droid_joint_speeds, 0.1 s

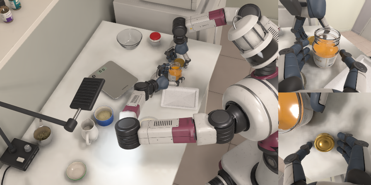R joints 138 -3 57 59 123 72 -141, 725 28 19, 0 0 -100, 97 23 0, 69, tips 0 -44 145, 23 43 147, 0 43 147, -23 43 147. L joints 113 60 76 104 -8 -29 -12, 653 113 42, 22 -94 -28, -97 -23 0, 84, tips 0 52 145, 23 -50 147, 0 -50 147, -23 -50 147. Torso joints 44. Camera -317 821 1379, 56 -29 -77, -53 -84 -7

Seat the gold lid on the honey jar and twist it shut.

[0.00, 0.00, 0.00, 0.00, 0.00, 0.00, 0.00, 0.50, 0.000, 0.051, 0.000, 0.000, -0.054, 0.000, 0.000, -0.054, 0.000, 0.000, -0.054, 0.000, 0.00, 0.00, 0.00, 0.00, 0.00, 0.00, 0.00, 0.38, 0.000, -0.061, 0.001, 0.000, 0.044, 0.000, 0.000, 0.044, 0.000, 0.000, 0.044, 0.000, 0.000]
